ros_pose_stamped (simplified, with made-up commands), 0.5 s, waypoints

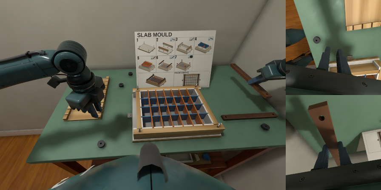R 564 -488 122, 47 5 -88, -13 99 -1, 23. L 356 180 129, 0 0 -100, 97 -26 0, 17. Base. Head 3 46. Camera 110 4 477, 70 3 -72, 5 -100 0
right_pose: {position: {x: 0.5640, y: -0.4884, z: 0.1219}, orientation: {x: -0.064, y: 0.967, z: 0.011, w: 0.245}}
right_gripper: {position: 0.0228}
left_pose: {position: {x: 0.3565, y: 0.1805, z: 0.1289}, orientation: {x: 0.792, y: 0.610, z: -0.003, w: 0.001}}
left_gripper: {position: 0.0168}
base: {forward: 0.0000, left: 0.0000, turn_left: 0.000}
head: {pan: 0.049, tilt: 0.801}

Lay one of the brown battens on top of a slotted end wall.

right_pose: {position: {x: 0.5031, y: -0.2986, z: 0.1203}, orientation: {x: -0.063, y: 0.968, z: 0.016, w: 0.244}}
right_gripper: {position: 0.0005}
left_pose: {position: {x: 0.3566, y: 0.1805, z: 0.1287}, orientation: {x: 0.792, y: 0.610, z: -0.002, w: 0.001}}
base: {forward: 0.0000, left: 0.0001, turn_left: 0.000}
head: {pan: 0.051, tilt: 0.801}
